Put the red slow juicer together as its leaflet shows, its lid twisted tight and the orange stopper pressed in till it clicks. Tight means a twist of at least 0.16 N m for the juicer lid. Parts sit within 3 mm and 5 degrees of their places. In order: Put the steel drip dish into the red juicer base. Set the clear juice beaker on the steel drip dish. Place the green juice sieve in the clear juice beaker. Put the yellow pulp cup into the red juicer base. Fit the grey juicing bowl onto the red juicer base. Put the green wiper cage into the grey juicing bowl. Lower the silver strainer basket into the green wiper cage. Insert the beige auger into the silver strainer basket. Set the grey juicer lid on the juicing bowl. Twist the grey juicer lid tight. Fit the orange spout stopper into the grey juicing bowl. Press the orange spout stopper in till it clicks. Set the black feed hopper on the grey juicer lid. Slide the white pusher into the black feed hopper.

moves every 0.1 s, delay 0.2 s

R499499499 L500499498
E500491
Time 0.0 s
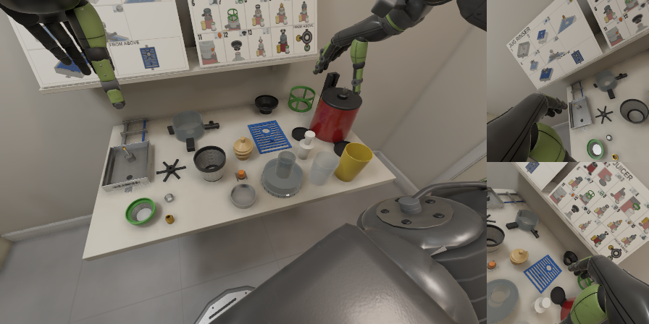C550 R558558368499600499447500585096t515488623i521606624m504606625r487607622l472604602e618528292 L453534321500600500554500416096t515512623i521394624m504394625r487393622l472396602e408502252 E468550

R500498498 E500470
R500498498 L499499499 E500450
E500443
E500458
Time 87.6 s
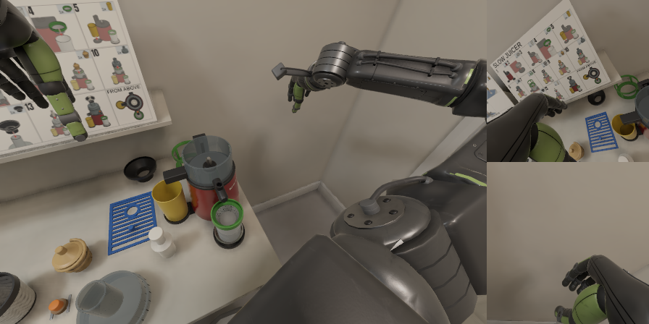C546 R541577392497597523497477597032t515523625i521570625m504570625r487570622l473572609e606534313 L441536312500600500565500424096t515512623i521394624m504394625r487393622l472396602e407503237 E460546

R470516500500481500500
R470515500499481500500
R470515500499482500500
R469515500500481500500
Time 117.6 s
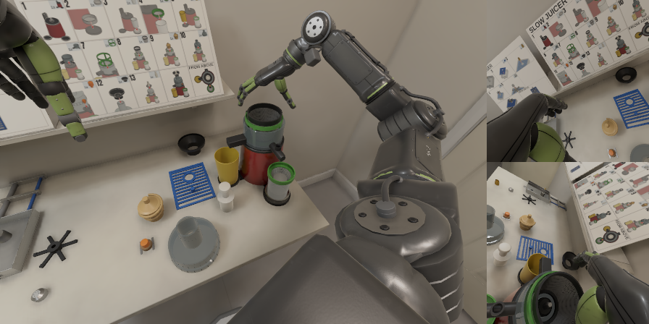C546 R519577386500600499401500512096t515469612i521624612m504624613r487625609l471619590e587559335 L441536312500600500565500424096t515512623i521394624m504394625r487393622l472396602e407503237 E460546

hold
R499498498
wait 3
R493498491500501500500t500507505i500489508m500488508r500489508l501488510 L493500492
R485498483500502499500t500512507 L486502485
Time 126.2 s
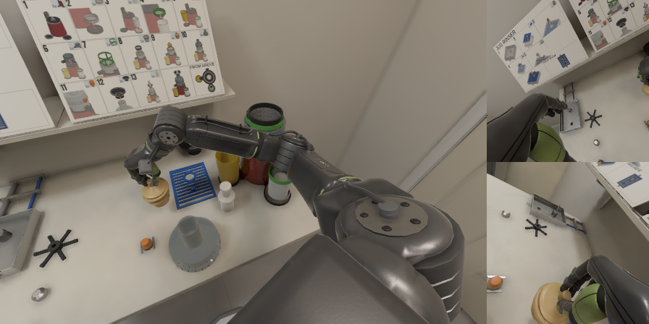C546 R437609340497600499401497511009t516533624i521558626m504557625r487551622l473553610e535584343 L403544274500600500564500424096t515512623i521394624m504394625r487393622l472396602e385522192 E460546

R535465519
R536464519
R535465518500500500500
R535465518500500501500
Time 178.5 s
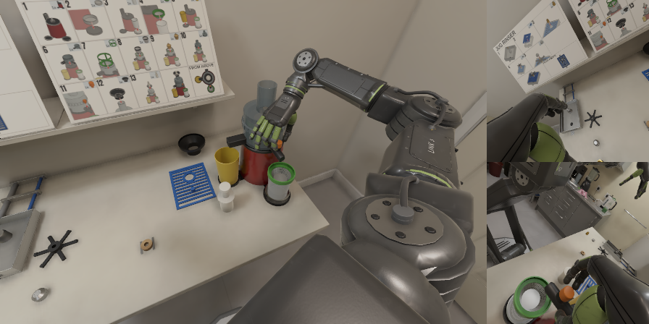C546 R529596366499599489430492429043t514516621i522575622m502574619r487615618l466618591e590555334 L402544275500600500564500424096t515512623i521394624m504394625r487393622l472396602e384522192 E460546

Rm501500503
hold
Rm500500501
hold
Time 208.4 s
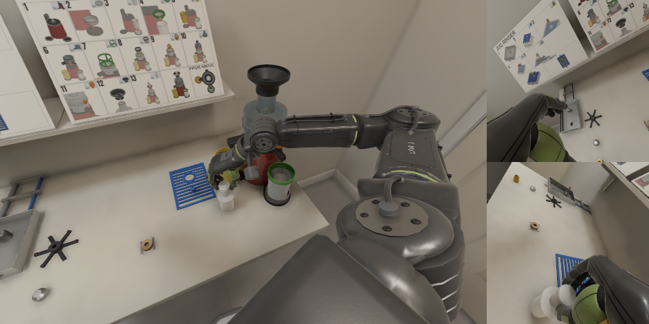C546 R488619343500600499401501512028t515525624i521569626m503569625r487562622l472564609e587561335 L402544275500600500564500424096t515512623i521394624m504394625r487393622l472396602e384522192 E460546

R500485499
R500492499t500517495
hold
hold
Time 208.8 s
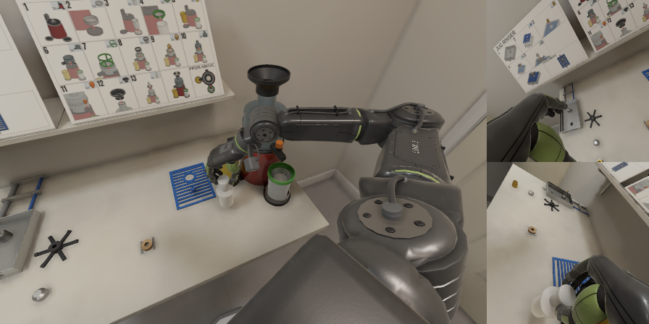C546 R488612343500600499401500512028t515525624i521569626m503569625r487562622l472564609e587560335 L402544275500600500564500424096t515512623i521394624m504394625r487393622l472396602e385522192 E460546

R502490501
R503479503500501501500
R505468505500502501500
R507461507500502500500
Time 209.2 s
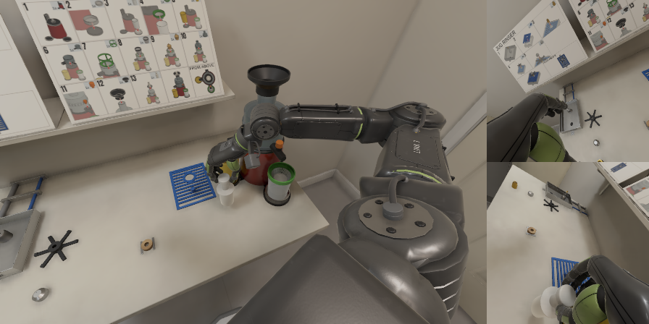C546 R488610344500600499401500512029t515525624i521569626m503569625r487562622l472564609e587559335 L402544275500600500564500424096t515512623i521394624m504394625r487393622l472396602e385522192 E460546

R507455508500502500500
R507452509500503500500
R507451509501503500500
R508451509501503501500
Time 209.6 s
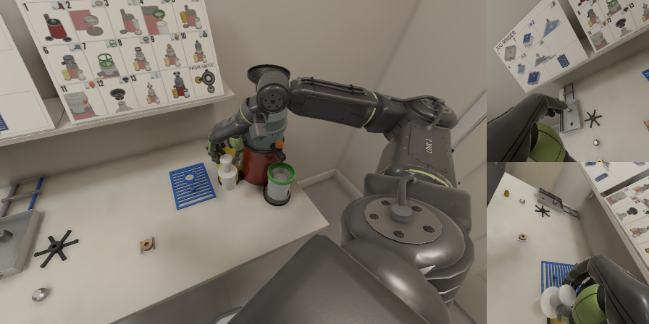C546 R490595347499600499401500515028t515525624i521569626m503569625r487562622l472564609e589556334 L402544275500600500564500424096t515512623i521394624m504394625r487393622l472396602e384522192 E460546

R508451509500503501500
R508450510500503500500
R507451509500502500500e487490509 Le500501500
R507451509500502500500
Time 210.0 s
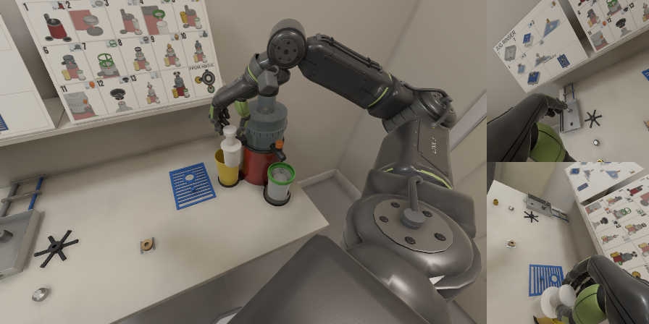C546 R494571353498600500402498520028t515525624i521569626m503569625r487562622l472564609e588553336 L402544275500600500564500424096t515512623i521394624m504394625r487393622l472396602e384522192 E460546

R508450510501503500500
R508451510501503501500
R509452510501503501500
R510451511501503500500
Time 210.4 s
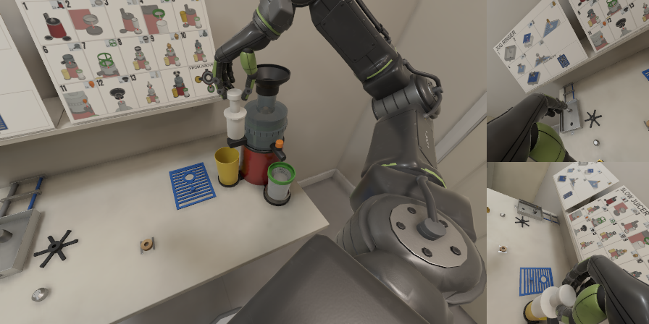C546 R497549358498600500403498524028t515525624i521569626m503569625r487562622l472564609e581548340 L402544275500600500564500424096t515512623i521394624m504394625r487393622l472396602e385522192 E460546

R511452513500503500500
R512453515500503500500
R515457520501503500500e484474501
R518464525501504500500e491472497
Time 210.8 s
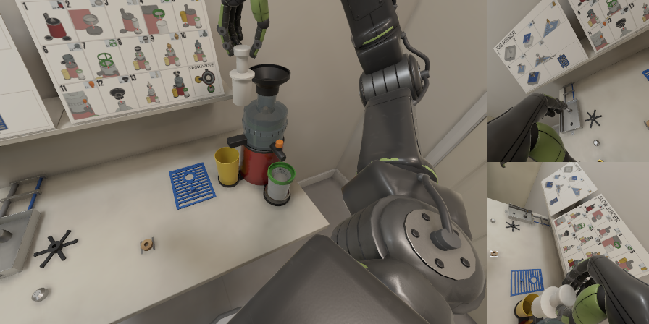C546 R502528364497600500404497528028t515525624i521569626m503569625r487562622l472564609e572540343 L402544275500600500564500424096t515512623i521394624m504394625r487393622l472396602e385522192 E460546

R524478531501504499500e496480496
R527491534501504499500e499489497
R524502532500503499500
R519507527500502499500
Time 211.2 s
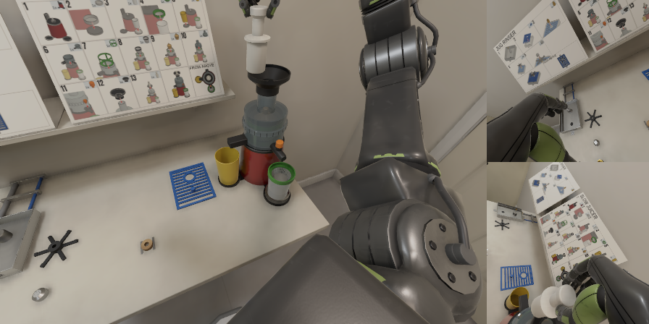C546 R510516377497600501406497533028t515525624i521569626m503569625r487562622l472564609e567530343 L402544275500600500564500424096t515512623i521394624m504394625r487393622l472396602e385522192 E460546

R513508519501502499500
R508505511
R504502504501501500500
hold
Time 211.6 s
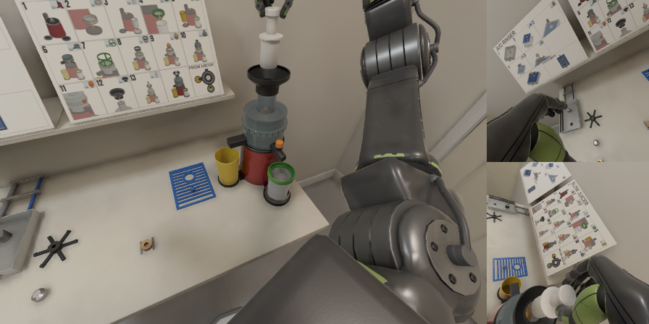C546 R518519388498600501407498536028t515525624i521569626m503569625r487562622l472564609e567529342 L402544275500600500564500424096t515512623i521394624m504394625r487393622l472396602e384522192 E460546

R500498498
hold
hold
hold
Rt501516496m501493498
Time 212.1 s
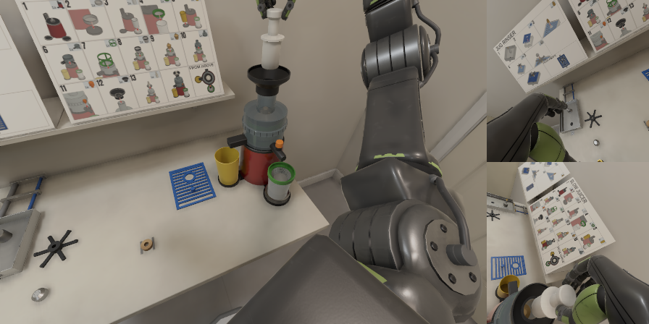C546 R519520389498600502407498537028t515525624i521569626m503569625r487562622l472564609e568529342 L402544274500600500564500424096t515512623i521394624m504394625r487393622l472396602e385522192 E460546

R499498497
hold
hold
hold
R500500498
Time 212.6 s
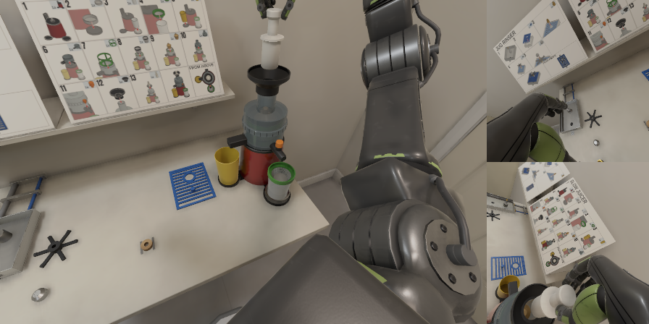C546 R518519389498600502407498537029t515525624i521569626m504569626r487562622l472564609e568529342 L402544274500600500564500424096t515512623i521394624m504394625r487393622l472396602e385522192 E460546

R500503498
R500507498
R500511498
R500517499
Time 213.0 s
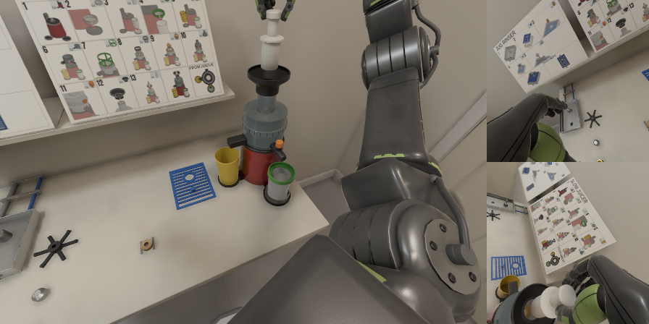C546 R518520388498600502407498537029t515525624i521569626m504569626r487562622l472564609e568530343 L402544275500600500564500424096t515512623i521394624m504394625r487393622l472396602e385522192 E460546

R500522499
R501525498
R501525498
R500525498
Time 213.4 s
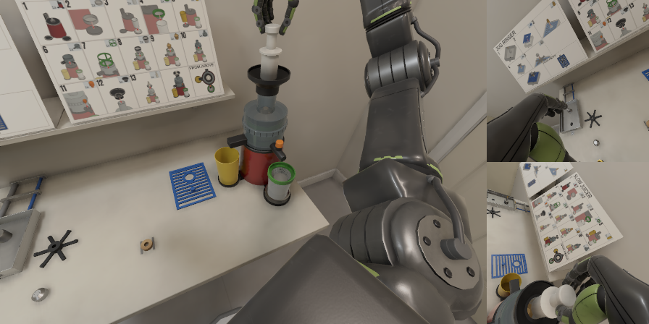C546 R518528388499600502407498537029t515525624i521569626m504569626r487562622l472564609e573536342 L402544275500600500564500424096t515512623i521394624m504394625r487393622l472396602e385522192 E460546

R500524498
R500520498
R499515499
R499510499
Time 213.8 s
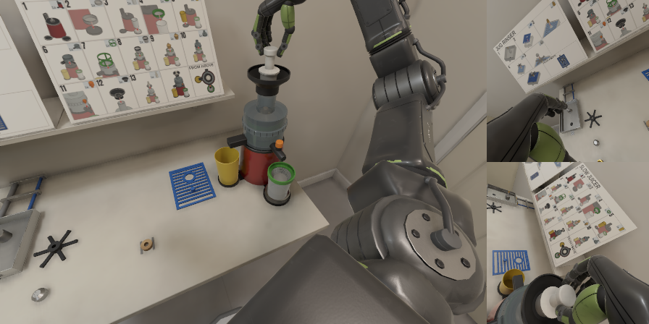C546 R519540388498600502407498537029t515525624i521569626m504569626r487562622l472564609e579543340 L402544275500600500564500424096t515512623i521394624m504394625r487393622l472396602e384522192 E460546

R500507498
R500503498
R500502498
hold
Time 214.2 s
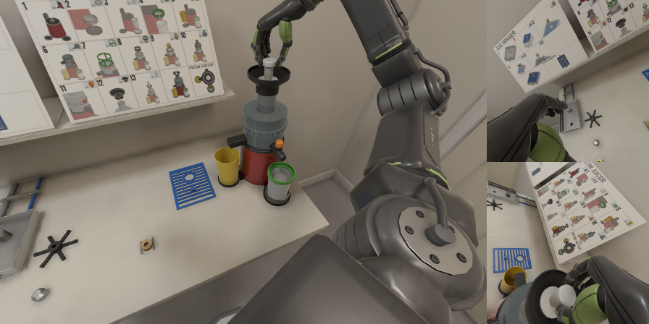C546 R519546388498600502407498537029t515525624i521569626m504569626r487562622l472564609e582545339 L402544275500600500564500424096t515512623i521394624m504394625r487393622l472396602e384522192 E460546

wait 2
Rt501508499i500494499m500496499
Rt500501500i500499500m500499500
Rt500498500i500502500m500502500r500502500l500502500
Rt500496500i500504500m500505500r500505500l500505500
Rt500490500i500510500m500511500r500514500l499516500
